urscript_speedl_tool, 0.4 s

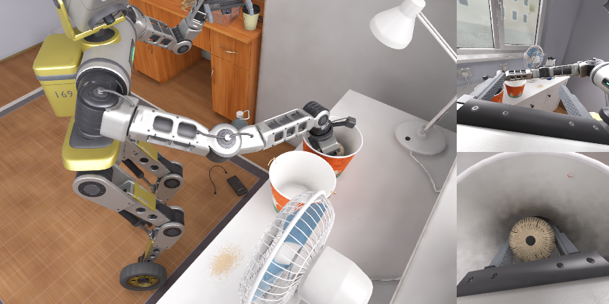R 334 812 732, 44 90 9, 21 0 -98, 71. L 9 464 972, 18 7 -98, -98 11 -18, 110. Camera 858, 0 74 67, 100 0 0

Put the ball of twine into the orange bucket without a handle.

speedl(in_tool([-0.001, 0.001, 0.001, 0.00, 0.00, 0.00]), a=5) # right
rq_move(55) # right
speedl(in_tool([0.000, 0.000, 0.000, 0.00, 0.00, 0.00]), a=5) # left
rq_move(0) # left
